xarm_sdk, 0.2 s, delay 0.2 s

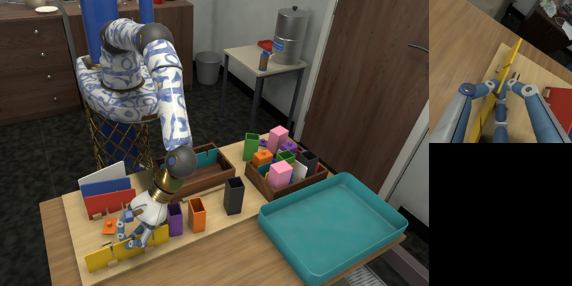R 654 -179 77, 0 -58 -81, -100 1 0, 0, tips 0 -10 146, 6 4 145, -4 4 146. Base. Camera 1154 -259 758, -67 42 -61, 49 87 6
arm.set_servo_cartesian([653.6, -179.2, 76.9, -179.7, -35.5, -90.8])
arm.set_gripper_position(0)
arm.move_thumb(0.0, -10.3, 145.6)
arm.move_index(5.8, 3.6, 144.9)
arm.move_middle(-4.5, 3.7, 145.5)
base.move(0.0, 0.0, 0.0)

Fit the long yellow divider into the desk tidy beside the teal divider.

arm.set_servo_cartesian([653.6, -178.0, 148.2, -179.7, -35.5, -90.8])
arm.set_gripper_position(155)
arm.move_thumb(0.0, 13.2, 130.5)
arm.move_index(-20.3, -12.2, 121.8)
arm.move_middle(22.0, -13.2, 121.0)
base.move(-0.1, 0.1, 0.0)
